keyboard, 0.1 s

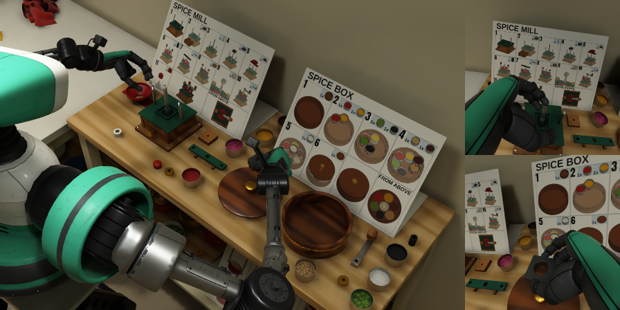R 68 1080 1006, -48 69 55, 75 -1 66, 21, tips 16 27 124, 15 81 125, 6 45 62, -10 43 56, -22 41 51. L -252 1004 1242, 64 74 -23, -35 1 -94, 39, tips 15 -20 125, 24 -73 126, 6 -73 125, -10 -40 66, -22 -39 59. Base. Camera 1231, 0 72 69, 100 0 0

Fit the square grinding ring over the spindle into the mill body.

R> x15 B 2 26 -0.6
